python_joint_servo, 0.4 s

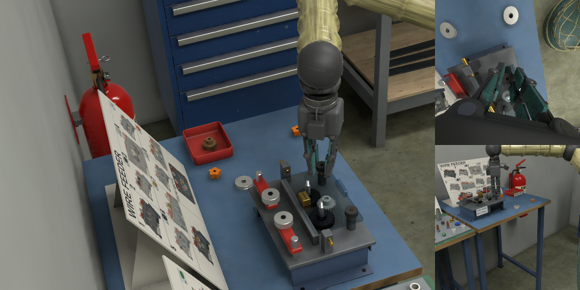R joints 120 45 75 99 -68 -93 -167, 736 -212 133, 0 0 -100, -62 78 0, 21. Torso joints 444. Camera 1401 611 1009, -37 -70 -61, -84 54 -11
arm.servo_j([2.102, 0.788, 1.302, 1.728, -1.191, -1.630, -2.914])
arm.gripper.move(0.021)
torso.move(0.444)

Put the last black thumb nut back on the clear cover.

arm.servo_j([2.126, 0.785, 1.262, 1.732, -1.178, -1.604, -2.529])
arm.gripper.move(0.000)
